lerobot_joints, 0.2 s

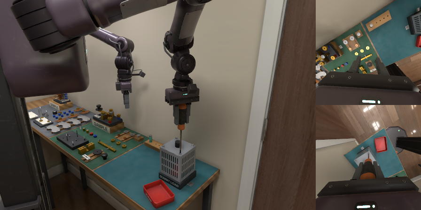R joints 108 12 -124 101 -58 12 -94, 440 -33 299, 0 0 -100, -100 -1 0, 29. L joints 96 84 -122 125 -68 -14 -57, 314 341 248, 0 0 -100, -9 -100 0, 44. Torso joints 944. Base. Camera 116 -721 647, 30 88 -36, 94 -33 -1
{"right_j1.pos": 108.4, "right_j2.pos": 12.1, "right_j3.pos": -123.9, "right_j4.pos": 101.0, "right_j5.pos": -57.5, "right_j6.pos": 12.1, "right_j7.pos": -93.8, "right_grip.pos": 26, "left_j1.pos": 96.5, "left_j2.pos": 84.4, "left_j3.pos": -122.4, "left_j4.pos": 125.4, "left_j5.pos": -67.9, "left_j6.pos": -14.2, "left_j7.pos": -57.1, "left_grip.pos": 40, "t1.pos": 944.3, "forward.pos": 0.0, "left.pos": 0.0, "turn_left.pos": 0.0}

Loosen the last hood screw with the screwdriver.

{"right_j1.pos": 108.8, "right_j2.pos": 12.3, "right_j3.pos": -123.6, "right_j4.pos": 101.3, "right_j5.pos": -57.9, "right_j6.pos": 12.4, "right_j7.pos": -93.7, "right_grip.pos": 0, "left_j1.pos": 96.5, "left_j2.pos": 84.4, "left_j3.pos": -122.4, "left_j4.pos": 125.5, "left_j5.pos": -68.0, "left_j6.pos": -14.3, "left_j7.pos": -57.0, "left_grip.pos": 40, "t1.pos": 944.4, "forward.pos": 0.0, "left.pos": 0.0, "turn_left.pos": 0.0}
